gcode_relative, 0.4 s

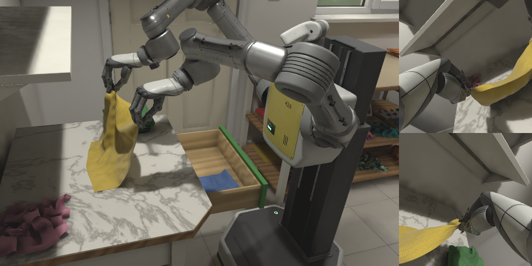R 693 -152 1015, 34 -13 -93, 87 -33 36, 0, tips 17 41 135, 24 54 136, 7 53 135, -11 52 132. L 636 84 1009, 36 3 -93, -92 -11 -37, 0, tips 18 -47 132, 26 -61 135, 6 -57 133, -11 -56 131. Base. Camera 779 946 1457, -30 -82 -49, -95 32 5

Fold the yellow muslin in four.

T1 G91 G1 X-13.2 Y1.7 Z28.1 A-0.3 B-1.8 C6.4 S0.0
T2 G91 G1 X-46.1 Y-8.7 Z23.8 A0.3 B-1.3 C5.6 S0.0
